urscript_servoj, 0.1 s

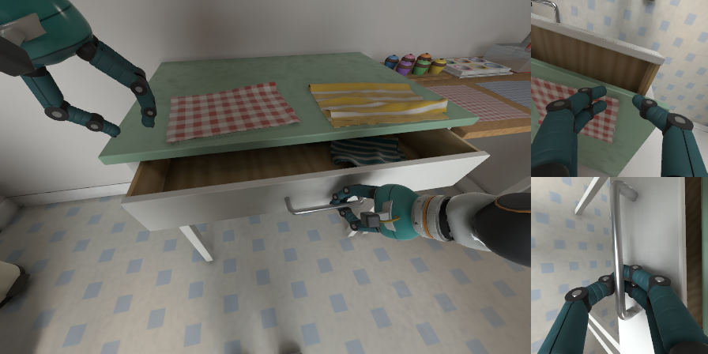R joints 40 66 -90 117 -21 -39 113, 371 -206 709, 63 34 -70, 74 0 67, 0, tips 0 -4 144, 12 2 145, -12 1 145. L joints 102 62 -107 113 87 -47 -5, 450 154 901, 18 -17 -97, -22 96 -20, 35, tips 0 27 146, 12 -26 147, -12 -26 147. Torso joints 487. Base. Head -9 49. Camera 186 -12 1041, 65 -10 -75, -15 -99 0
servoj([0.7031, 1.1477, -1.5670, 2.0342, -0.3595, -0.6742, 1.9779]) # right
rq_move(255) # right
set_thumb([0.000, -0.004, 0.144]) # right
set_index([0.012, 0.002, 0.145]) # right
set_middle([-0.012, 0.001, 0.145]) # right
servoj([1.7775, 1.0817, -1.8739, 1.9683, 1.5242, -0.8286, -0.0845]) # left
rq_move(183) # left
set_thumb([0.000, 0.027, 0.146]) # left
set_index([0.012, -0.026, 0.147]) # left
set_middle([-0.012, -0.026, 0.147]) # left
set_torso([0.487])
set_base([0.000, 0.000, 0.0000])
set_head([-0.1516, 0.8487])

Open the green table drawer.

servoj([0.6362, 1.1740, -1.5727, 2.1112, -0.4312, -0.7252, 1.9859]) # right
set_thumb([0.000, 0.014, 0.133]) # right
set_index([0.012, -0.012, 0.138]) # right
set_middle([-0.012, -0.011, 0.138]) # right
servoj([1.7797, 1.0850, -1.8737, 1.9729, 1.5213, -0.8291, -0.0816]) # left
set_middle([-0.012, -0.025, 0.147]) # left
set_head([-0.1499, 0.8468])
